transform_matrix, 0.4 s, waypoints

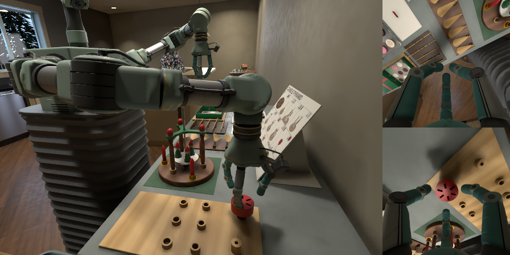R 627 -236 85, 0 1 -100, -96 -30 0, 67, tips 0 -42 147, 36 21 147, -36 20 147. L 423 296 322, 0 0 -100, -1 -100 0, 14, tips 0 15 147, 13 -8 147, -13 -8 147. Base. Camera 614 -660 401, -24 91 -33, 97 24 -4
right matrix: 0.296 -0.955 0.000 0.627 -0.955 -0.296 0.005 -0.236 -0.005 -0.002 -1.000 0.085; gripper: 0.067; thumb: 0.000 -0.042 0.147; index: 0.036 0.021 0.147; middle: -0.036 0.020 0.147
left matrix: 1.000 -0.006 -0.001 0.423 -0.006 -1.000 -0.004 0.296 -0.001 0.004 -1.000 0.322; gripper: 0.014; thumb: 0.000 0.015 0.147; index: 0.013 -0.008 0.147; middle: -0.013 -0.008 0.147
base: 0.000 0.000 0.000

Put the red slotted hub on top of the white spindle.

right matrix: 0.288 -0.958 0.001 0.626 -0.958 -0.288 -0.004 -0.236 0.004 0.000 -1.000 0.052
left matrix: 1.000 -0.006 -0.001 0.423 -0.006 -1.000 -0.003 0.296 0.000 0.003 -1.000 0.322; index: 0.013 -0.008 0.146; middle: -0.013 -0.008 0.146
